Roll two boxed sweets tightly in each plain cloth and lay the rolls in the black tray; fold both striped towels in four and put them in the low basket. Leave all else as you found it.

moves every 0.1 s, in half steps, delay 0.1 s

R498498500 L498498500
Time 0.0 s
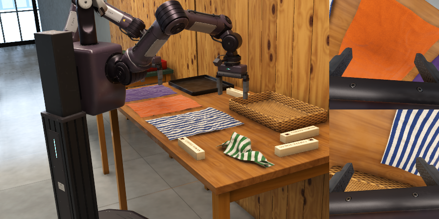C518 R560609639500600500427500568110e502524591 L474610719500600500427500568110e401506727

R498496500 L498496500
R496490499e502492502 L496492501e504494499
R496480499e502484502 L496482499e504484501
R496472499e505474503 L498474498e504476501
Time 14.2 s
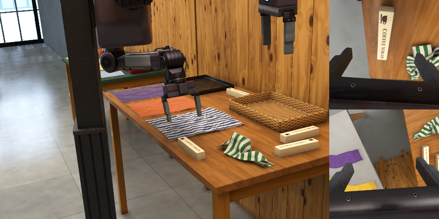C518 R566539496504600505481496598110e490456489 L510615594514594469592500539110e439571669

R524544496510498488500e500556467
R526550497510496488500e502562469
R531556502510496488500e507570470
R532562508510498488500e509576472
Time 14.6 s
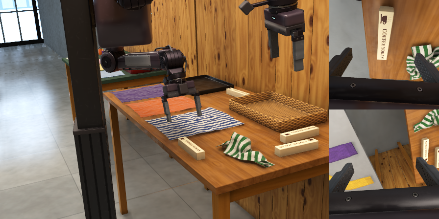C518 R572549495513598513478490597110e490467482 L510615594514594469592500539110e439571669

R533568514510498488500e510582476
R535574522510496488500e513586481
R538578532510496488500e514594485
R540580541510496488500
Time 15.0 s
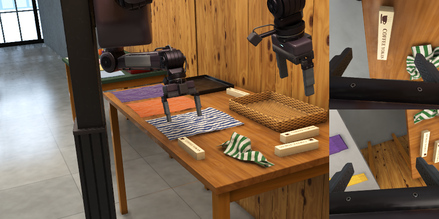C518 R579563497520596520476485596110e492486477 L510615594514594469592500539110e439571669

R540582554510496490500
R540582562508496490500e526592511
R541582570506498491500e528584519
R542576576502498491500e532588529
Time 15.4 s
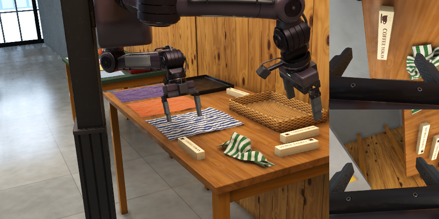C518 R589583508527592530470479593110e498508478 L510615594514594469592500539110e439571669

R541574582501500492500e533588537
R542570586e537584546
R539564590497502494500e538582554
R537556593495500495500e537574560
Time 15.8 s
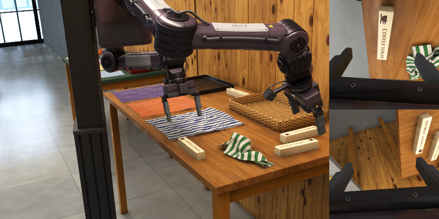C518 R598600526532590531469479593110e506527486 L510615594514594469592500539110e439571670

R532550596493500497500e538564564
R529542601492500499500e539556568
R523534602492500499500e538550572
R517526603492498499500e534542573
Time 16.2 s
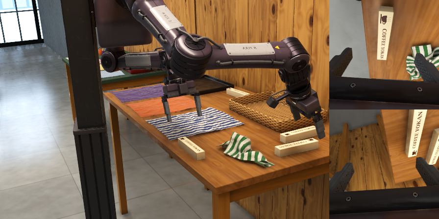C518 R605611545534590528468483593110e515542500 L510615594514594469592500539110e439571670

R510518602492496499500e531534572
R508512598492496499500e529528570
R505506593492494499500e527522570
R502500587492494499500e524516567
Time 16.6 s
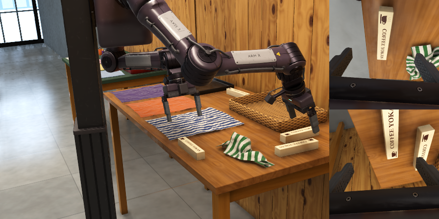C518 R609617570533592522466490594110e521550516 L510615595514594468592500539110e439571670

R498498580492494499500e521512561
R495496572492494499500e518508556
R493494562492496501500e515504548
R495492552494496501500e513502540
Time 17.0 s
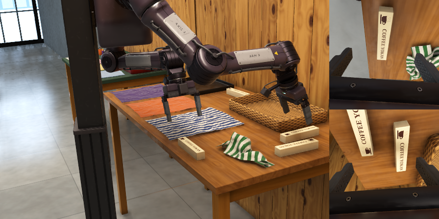C518 R609617589532593517462496592110e526553530 L510615595514594468592500539110e439571670

R495492542496496499500e508502533
R495492529498496498500
R495494519498498500500
R498498509
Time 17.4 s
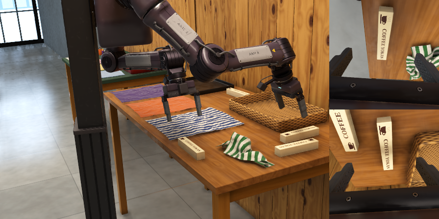C518 R609615599531594514459500591110e528553537 L510615595514594468592500539110e439571670

hold
hold
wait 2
R497498496
R495498495
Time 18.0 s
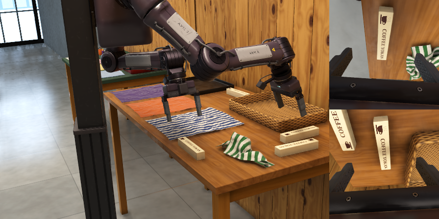C518 R608615600531594514459500591110e528553539 L510615595514594468592500539110e439571670

hold
hold
hold
R504516501500500500482 L501518492500500500482
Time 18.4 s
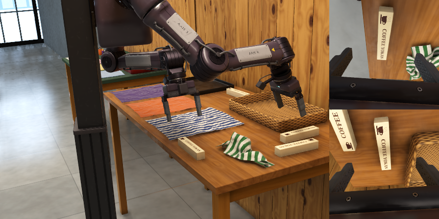C518 R608615599531594514459500591110e528553538 L510615595514594468592500539110e439571670

R511534504500500500464 L503536485500500500464
R515546505 L507546484
R518548507500500498460 L507550482500500500460
R515546505500500498460 L505548483500500500465
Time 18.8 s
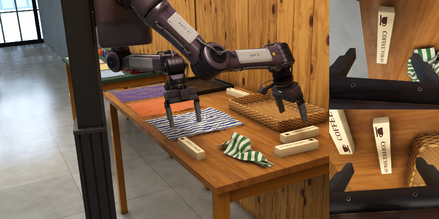C518 R610621600531594514459500591108e529553540 L511621592514594468592500539091e446571674

R511542504502500500463 L503542483
R509536502 L503536485
R509530502 L504532487e530500507
R509526502 L502528487e525500506
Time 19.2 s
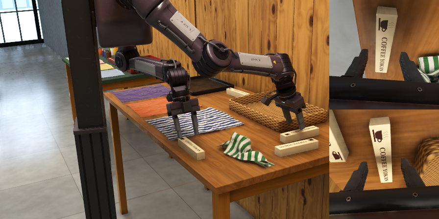C518 R613631602531594514459500591056e531552545 L513631589513594469592500539056e453572677

R507526503 L502526489e516502499
R506524501 L500524490e511502496
R504520501 L502520491e511500496
R504516501 L502518491e509500496
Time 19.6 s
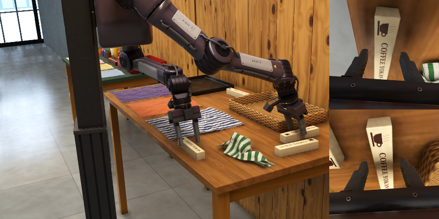C518 R616637603531594514459500591056e532550550 L513637587513594469592500539056e458572677

R504514499 L501516492e508502497
R502508498 Le504502497
R498502498 L500502498
hold
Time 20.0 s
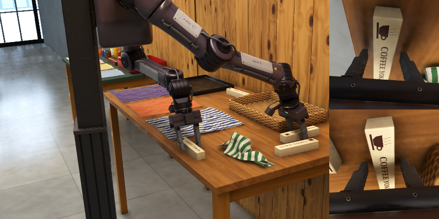C518 R617641603531594514459500591056e533549553 L514640586513594468592500539056e459572677

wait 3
L498500498
R498498500 L495500497
hold
hold
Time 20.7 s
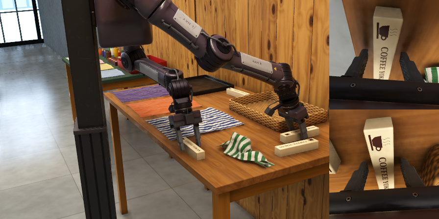C518 R617641603531594514459500591056e533549553 L514641586513594468592500539056e459572677

hold
R500498498500500500497 L500500498502500500497
hold
hold
R497500496
